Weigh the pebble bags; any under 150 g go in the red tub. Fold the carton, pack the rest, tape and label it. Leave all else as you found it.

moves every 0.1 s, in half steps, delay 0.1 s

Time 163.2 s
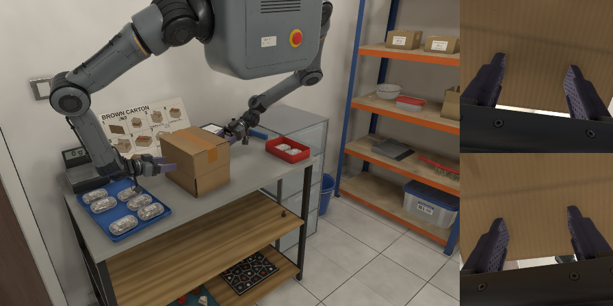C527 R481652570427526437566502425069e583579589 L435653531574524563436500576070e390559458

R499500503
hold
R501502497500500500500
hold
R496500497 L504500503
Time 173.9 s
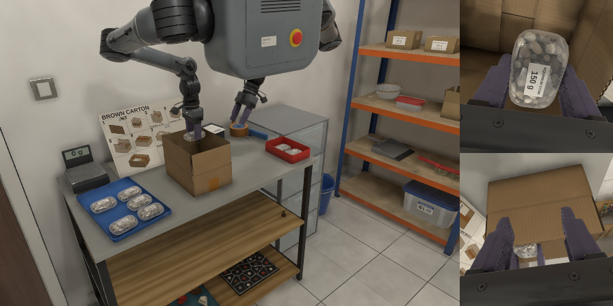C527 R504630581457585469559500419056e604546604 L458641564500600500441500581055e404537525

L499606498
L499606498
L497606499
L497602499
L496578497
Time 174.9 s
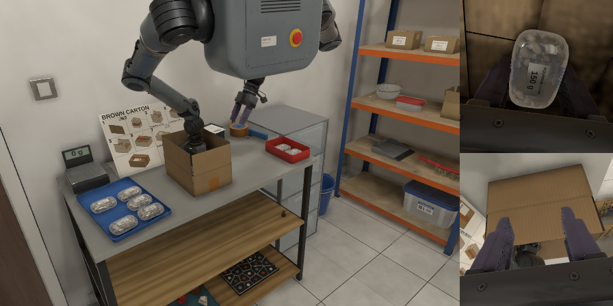C527 R504630581457585469559500419056e604546604 L458680564500600500441500581055e418561524

L500500500500500500515
hold
hold
hold
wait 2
L499490498
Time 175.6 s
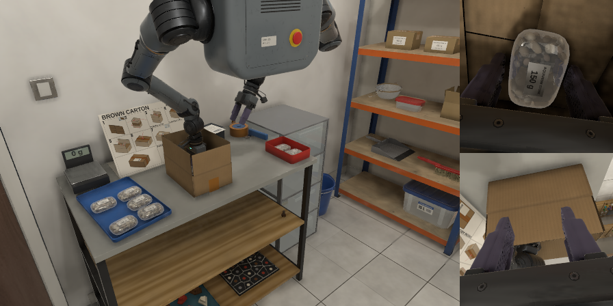C527 R504630581457585469559500419056e604546604 L458680564500600500441500581070e418561524

L500446500e472466502
L498400501e456442506
L498380501e456434506
L500378500e459434502
L496380497e464436500
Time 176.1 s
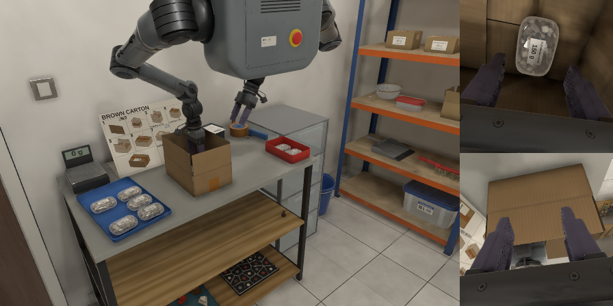C527 R503630581457585469559500419056e604546604 L457658564500600501441500581070e410551524

L490386494e466438494
L479404484e464444484
R500500500 L465422473e457450470
L444444458
L429464450
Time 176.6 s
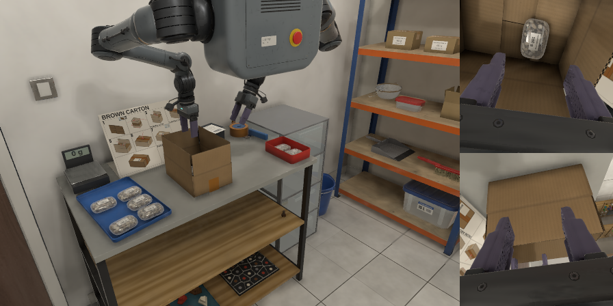C527 R504630581457585469559500419056e604546604 L451632559500600501441499581070e399535520

L415482439
L406496430
L404510431e452482397
L409522435
L417542443500498500500
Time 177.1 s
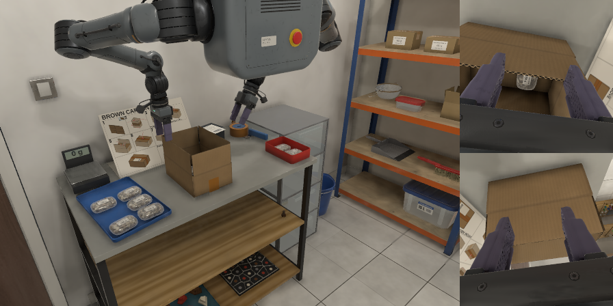C527 R503630581457585469559500419056e604546604 L427630542500600500441500581070e384528495

L423566446500496500500
L428580453500494500500
R500500500 L432588455500494500500
L433592457501494502500e502524472
L433592457501494502500
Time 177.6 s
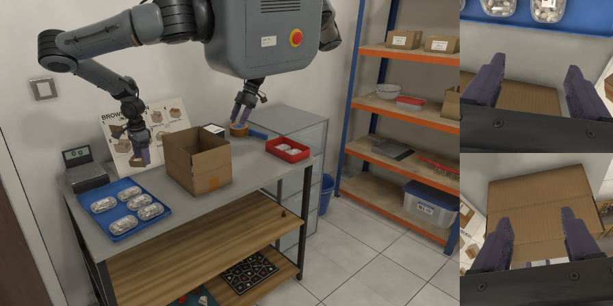C527 R503630581457585469559500419056e604546604 L406650528501600500438501578070e380534476

L432592460500494500500
L436586460500494500500
L462550476
L489514492
hold
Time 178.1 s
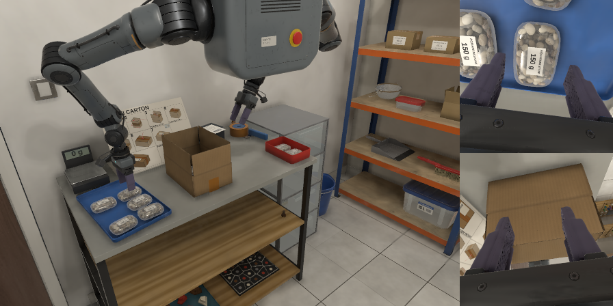C527 R504630581457585469559500419056e604546604 L391670518500600500435501576070e382542473

hold
L502522499500496500506
L503544501500490500500
L507550501500488500500
L506546499500490500500
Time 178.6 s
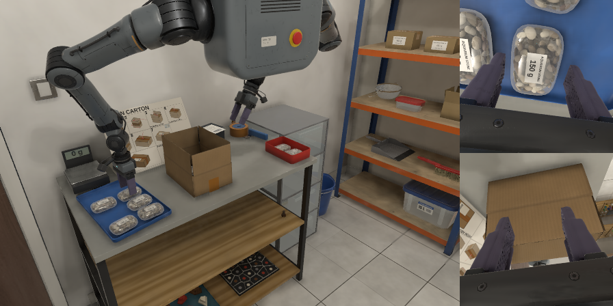C527 R504630581457585469559500419056e604546604 L392676519500600500431500572074e383545475

L502528499
L500508500
hold
hold
hold
hold
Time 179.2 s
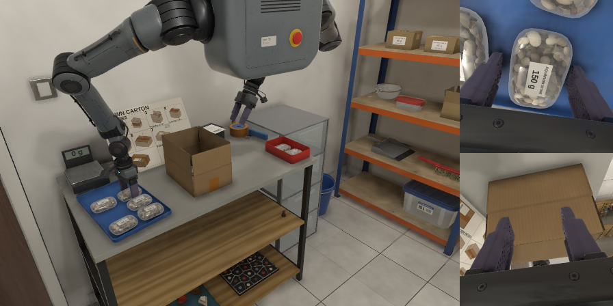C527 R503630581457585469559500419056e604546604 L392681518500600500429500570076e385549477

L500500500500500500464
hold
hold
hold
hold
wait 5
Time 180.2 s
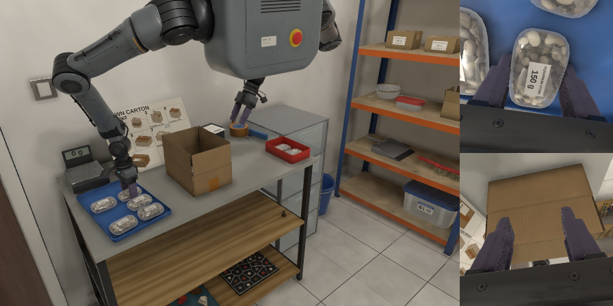C527 R504630581457585469559500419056e604546604 L392681518500600500429500570055e385549477

L500478500
L504438500e481456478
L518410500500502500500e476440469
L543406497500506500500
L567408496500508500500
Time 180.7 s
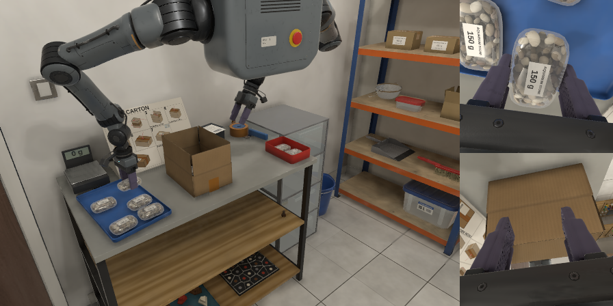C527 R503629581457585469559500419056e604546604 L395667518500600500430500571055e382542473

L576410496500510500500
L579410497499512498500
L581410497499512498500
L582414500498510501500e494476521
L583422506498508501500e496482542
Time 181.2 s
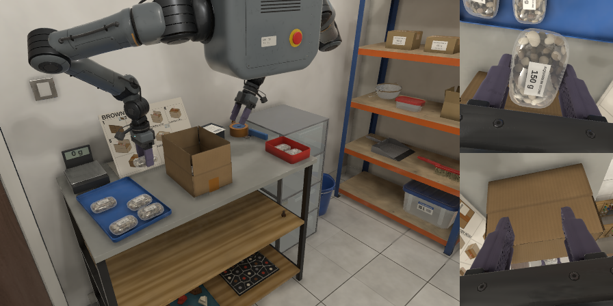C527 R503630581457585469559500419056e604546604 L417641517500600501437499578055e380532466

L585436519499508498500e504490567
L590456534499506498500e509498598
L595474550
L598488564498502501500
L598498568e557502650
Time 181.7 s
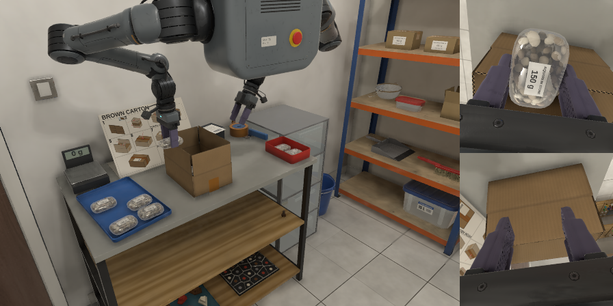C527 R503630581457585469559500419056e604546604 L442628526500600500441500581055e382531488

L599500572e568496640
L590506566e571510610
L580520555e563522580
L560540542e552532553
L538562528e540544527
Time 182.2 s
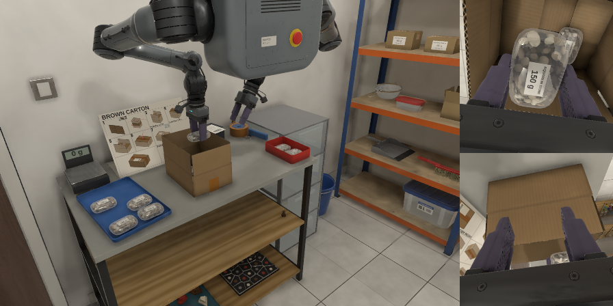C527 R504630581457585469559500419056e604546604 L466632544500600500441500581055e400534522

L519580515502500499500e527554505
L506594504e517566485
L499602498
L497604499
L497604499
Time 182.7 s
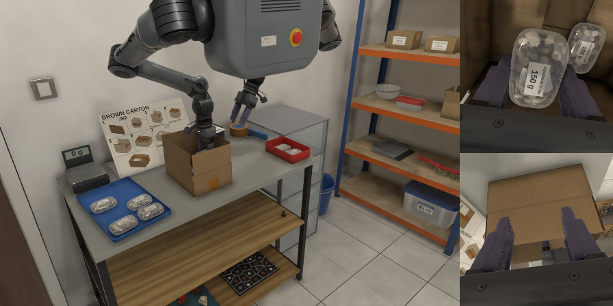C527 R503630581457585469559500419056e603546604 L470657547500600500441500581055e409550524

L497602499e529552491
L499586498e529540495
L497560499
L497534499
hold
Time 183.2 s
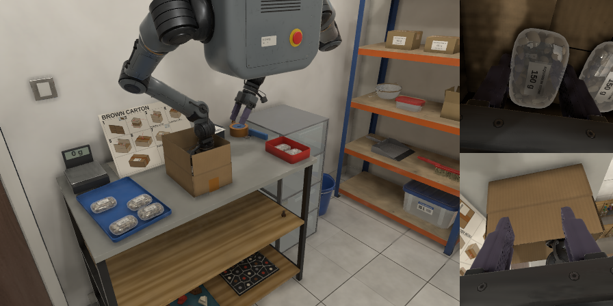C527 R504630581457585469559500419056e604546604 L470679547500600500441500581055e417563522

hold
L498498501
hold
L500500500500500500515
L500500500
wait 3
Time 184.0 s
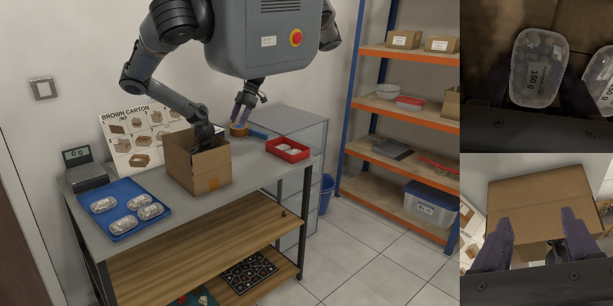C527 R503630581457585469559500419056e604546604 L470680547500600500441500581055e417563521

hold
hold
hold
L500472500
L500422500
L498390501e461442512
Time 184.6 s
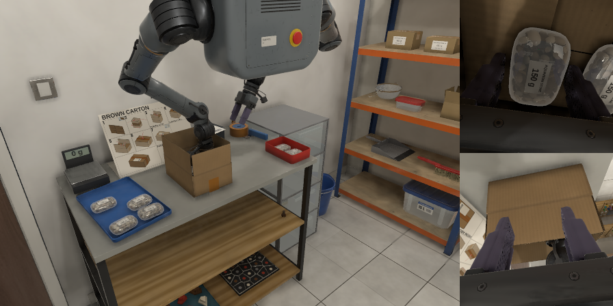C527 R504630581457585469559500419056e604546604 L470678547500600500441500581070e416562521

L498382501e465436515
L499382498e470438512
L496386495e474438510
L487398491
L475412481e467432496
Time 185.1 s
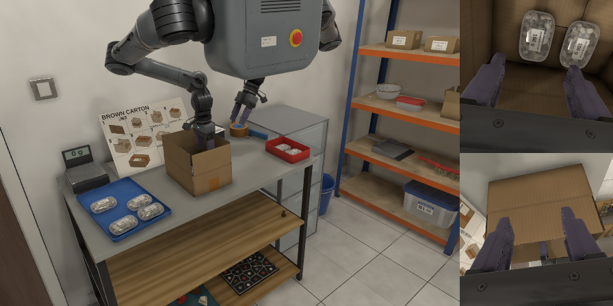C527 R503630581457585469559500419056e604546604 L469646546500600501441499581070e406546524

L458432469e461428483
L442452459e449442458
L427470446
L414486437
L407498432
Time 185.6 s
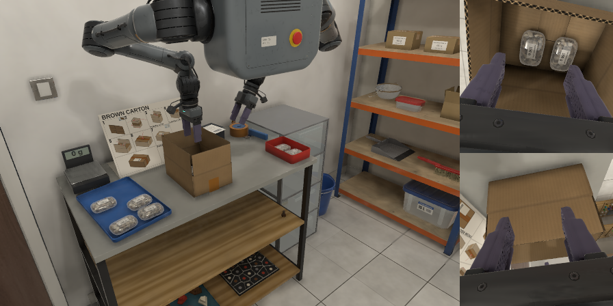C527 R504630581457585469559500419056e604546604 L456629537500600501441500581070e393530514

L405506433
L404518440
L404532449500498500500
L404546458
L405556464500496500500
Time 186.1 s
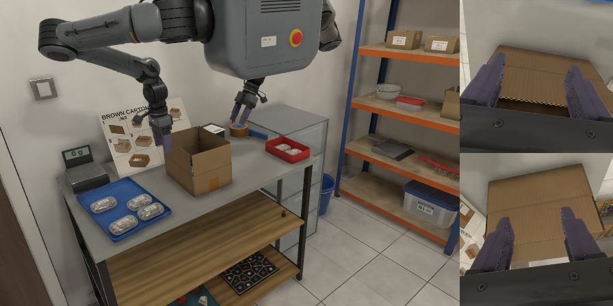C527 R503630581457585469559500419056e604546604 L430632520500600500441500581070e379527478

L405562468
L403564469501496502500
L405564468501496502500e504506467
L405562468500496500500
L404562471
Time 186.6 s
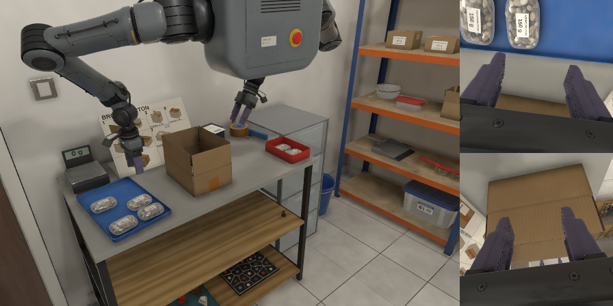C527 R504630581457585469559500419056e604546604 L403650510500600500438500579070e379529460

L405562468500496500500
L405562468
L404562471501496502500
L426548476e507530501
L468522489e505518493
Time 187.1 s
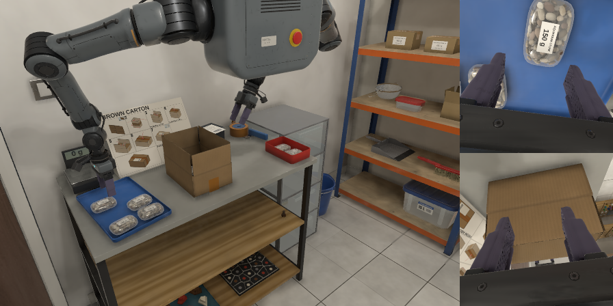C527 R503630581457585469559500419056e604546604 L376667502501600500436501576070e381535460

hold
hold
hold
hold
L500522500500500500506
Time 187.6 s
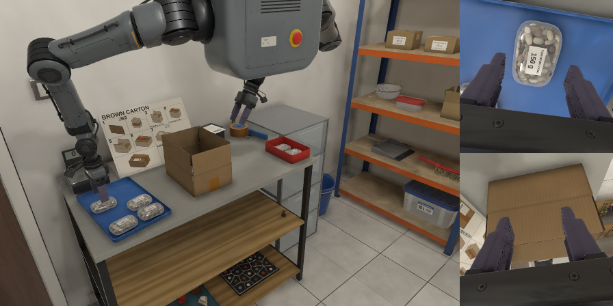C527 R503630581457585469559500419056e604546604 L372670500500600500435500576070e381538460

L500544500
L503550501
L501546502
L498528501
L500508500
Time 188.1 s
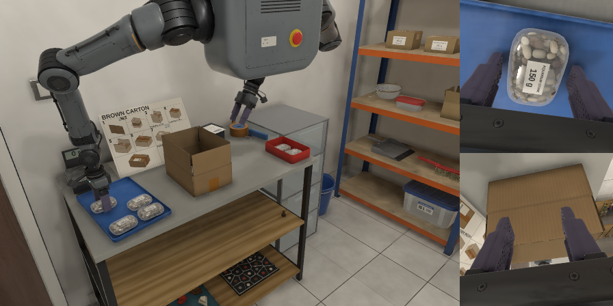C527 R504630581457585469559500419056e604546604 L372681500500600500435500576076e383545465

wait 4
L500500500500500500464
hold
L500500500
hold
hold
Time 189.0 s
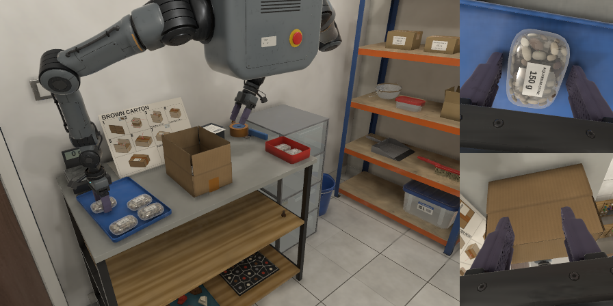C527 R503630581457585469559500419056e604546604 L372681500500600500435500576074e383546466

hold
hold
hold
L500494500
L501460502
L506426508
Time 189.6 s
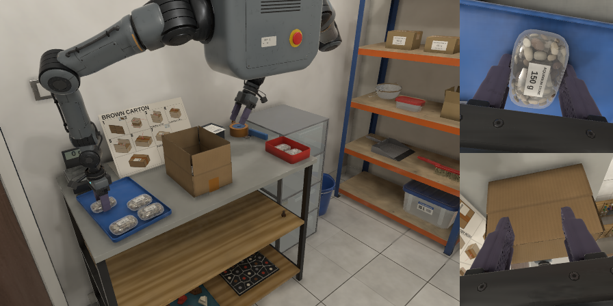C527 R504630581457585469559500419056e604546604 L372681500500600500435500576055e383545465

L527416523500502500500
L551422537e490458485
L566428550499502498500e493468499
L572430556499504498500e494478512
L575432555500504500500e494480521
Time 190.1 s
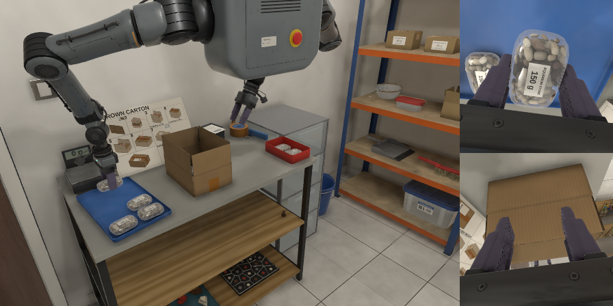C527 R504630581457585469559500419056e604546604 L382660508500600500436500577055e380534459

L576432556500504500500
L576430556499504498500
L576430556499504498500
L574434557500504500500
L578440560
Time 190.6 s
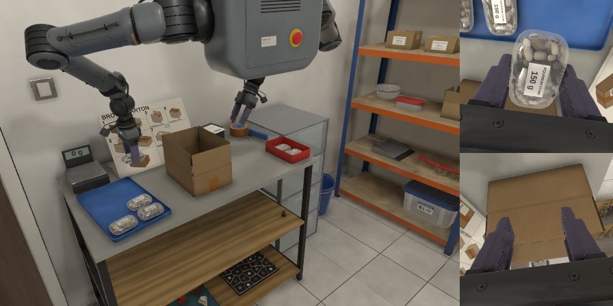C527 R503630581457585469559500419056e604546604 L403640524500600500439500580055e379529467

L581452561500502500500e508494585
L584464564e514494598
L590480566499502498500
L592490566
L595496567
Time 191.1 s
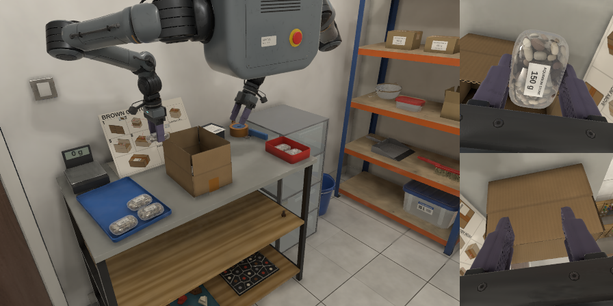C527 R503630581457585469559500419056e604546604 L426629541500600500441500581055e382529491

L593500568e555512609
L589506564e560494606
L582514558e562498592
L562532546e553518563
L543552530
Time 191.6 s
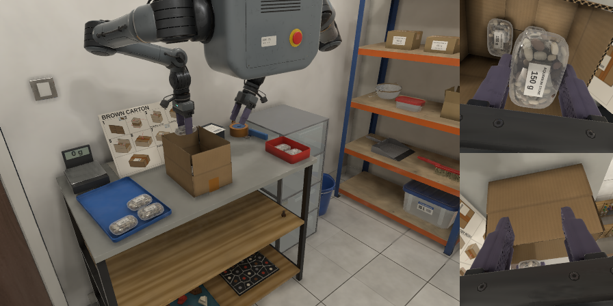C527 R503630581457585469559500419056e604546604 L451630559500600500441500581055e397531520

L524572517
L511588508
L503596501
L497598499
L497598499
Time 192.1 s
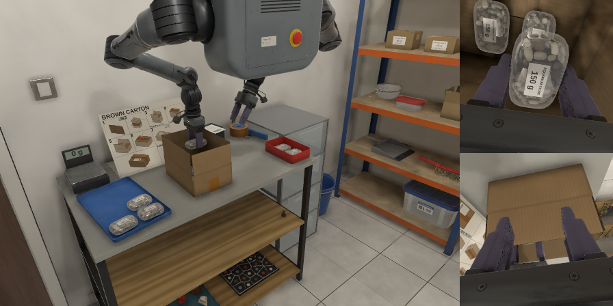C527 R503630581457585469559500419056e604546604 L458651564500600500441501581055e407544525

L497594499
L499570498
L497542499
L498518501
L500506500
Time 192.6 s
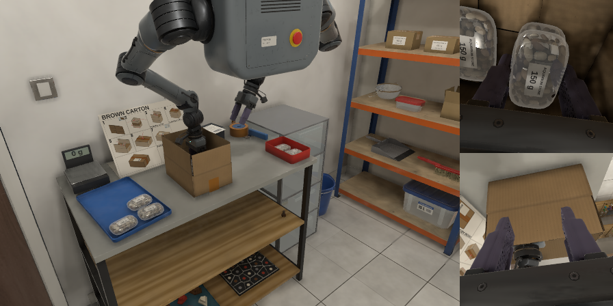C527 R504630581457585469559500419056e604546604 L458673564500600500441500581055e414557524

hold
hold
L497500499500500500515
hold
L500498500
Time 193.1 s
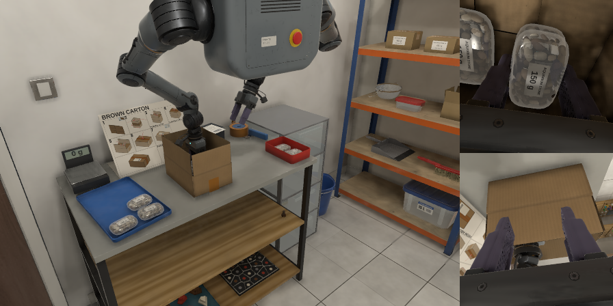C527 R503630581457585469559500419056e604546604 L457674564500600500441500581055e415557524

hold
hold
hold
L500492500
L500450500
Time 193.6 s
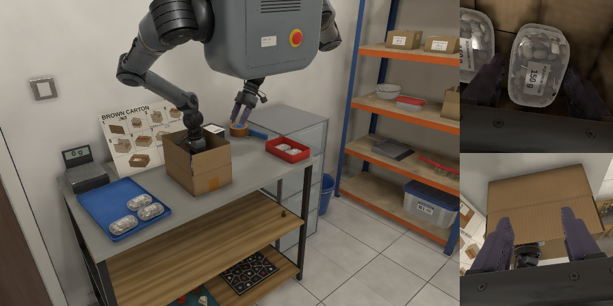C527 R504630581457585469559500419056e604546604 L458673564500600500441500581070e414557524

L498404501e464446504
L498382501e462434505
L499382498e465436501
L492392493e467440496
L480404487498500501500
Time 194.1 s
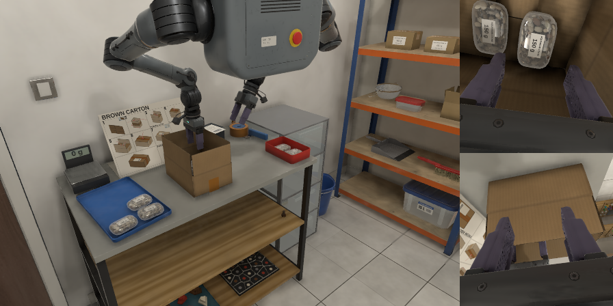C527 R504630581457585469559500419056e604546604 L457646563500600501441500581070e406544524

L466422476
L454440465
L437460453
L421478443
L410492434e444476407
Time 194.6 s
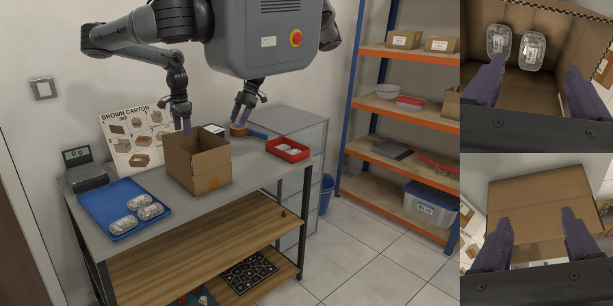C527 R503630581457585469559500419056e604546604 L444629554500600500441500581070e393532514

L409502431e448478396
L415514430500498500500e463492400
L426530429500496500500e473504404
L444552430500492500500e481512416
L455572426500490500500
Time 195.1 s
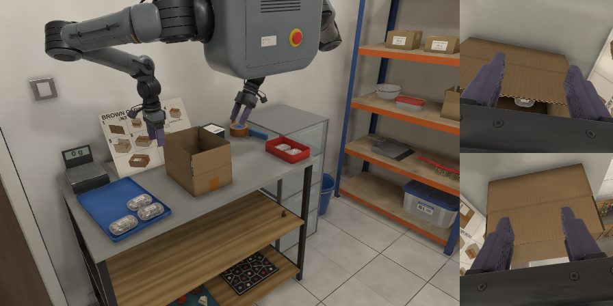C527 R503630581457585469559500419056e604546604 L421633535500600500439500580070e381528487

L462582427500490500500
L465584428500488500500
L465584428500488500500
L466586425500488500500
L467586427501488502500e507524459
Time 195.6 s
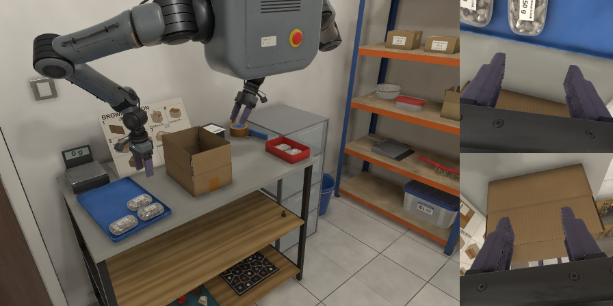C527 R503630581457585469559500419056e604546604 L411656514500600499431501573070e380536469

L468580433501488502500e507520472
L481548460
L494514487
hold
hold
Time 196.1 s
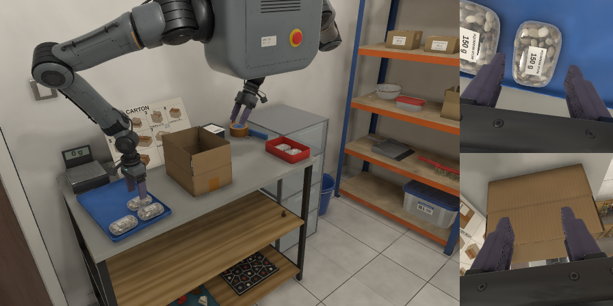C527 R503630581457585469559500419056e604546604 L406670503500600500427500568070e382541463

L500520500500500500506
L500544500
L503552501
L501546502
L500526500
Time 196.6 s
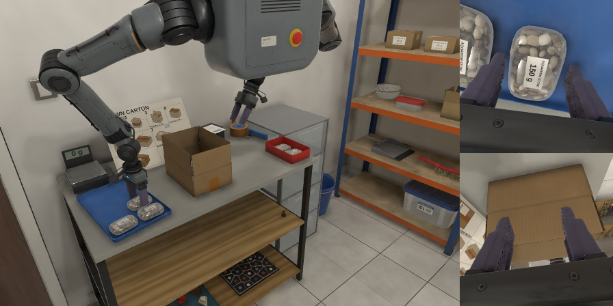C527 R504630581457585469559500419056e604546604 L406679503500600500427500568070e383546466

hold
hold
L500500500
hold
hold
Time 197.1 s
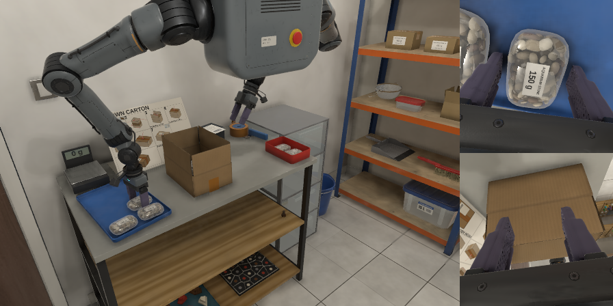C527 R503630581457585469559500419056e604546604 L406681503500600500427500568076e384548467

hold
L500500500500500500464
hold
hold
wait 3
L501478502
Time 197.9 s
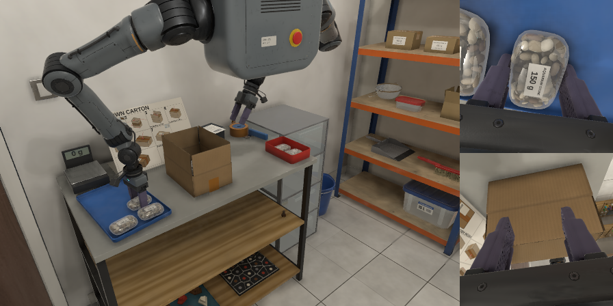C527 R503630581457585469559500419056e604546604 L406681503500600500427500568055e384548467

L504438503
L512408510500502500500e482444471
L529400519500508500500e485448483
L545400529500512500500e489460492
L553400532499514498500e491466504
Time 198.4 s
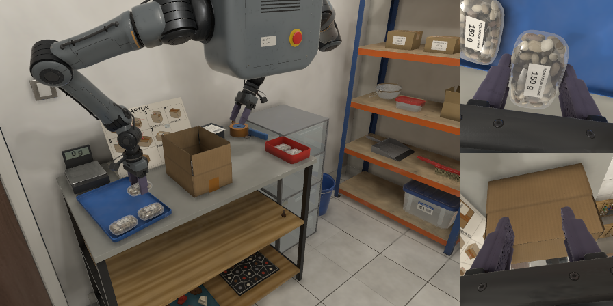C527 R503630581457585469559500419056e604546604 L409663505500600500429499570055e381538462

L557400535499514498500e493470521
L557400535498514501500e493474537
L561410539498512501500e494480556
L568426545500510500500e499484580
L577448554500508500500
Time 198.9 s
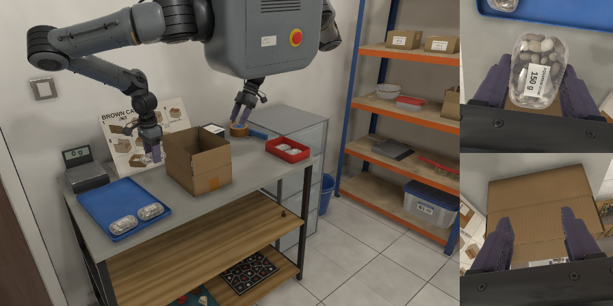C527 R503630581457585469559500419056e604546604 L425636515500600500438500578055e379530469

L586470563
L595486567497502499500
L598494570e555508645
L598500568e568494640
L593504568e573502618
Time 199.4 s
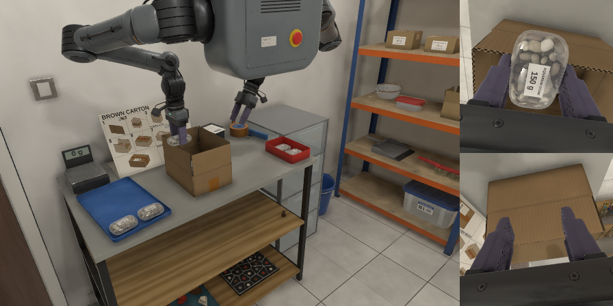C527 R503630581457585469559500419056e604546604 L449628532500600499441500581055e388532504

L582518558e569522587
L563538543e557534557
L541558529e542542531
L521578516
L507592505e519566489
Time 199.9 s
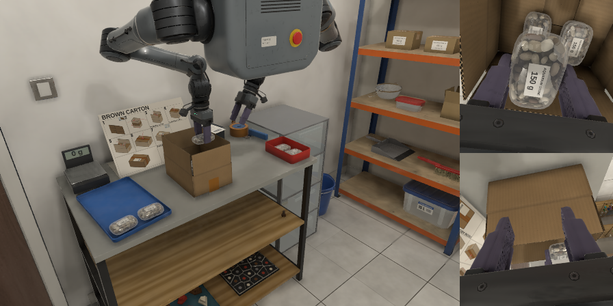C527 R504630581457585469559500419056e604546604 L469637546500600499441501581055e405538526

L500600500e515566481
L497604499e519560484
L497602499e524554486
L499586498e523544489
L497560499e516530492
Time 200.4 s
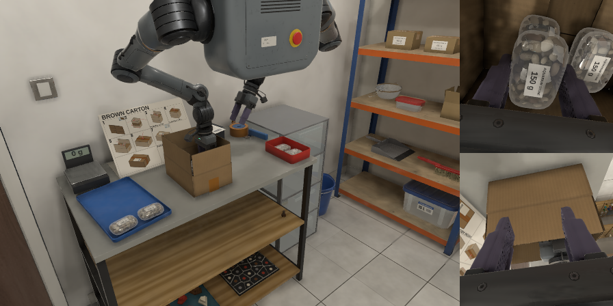C527 R503629581457585469559500419056e604546604 L470664547500600499441501581055e412555523

L497534499
L498512501
hold
hold
hold
L499500498500500500515
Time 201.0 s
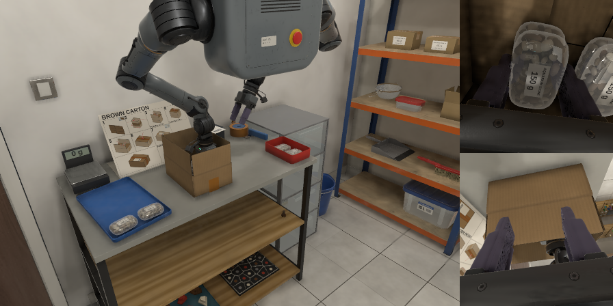C527 R503630581457585469559500419056e604546604 L470673547500600500441500581055e415560522

hold
hold
hold
hold
hold
L500472500
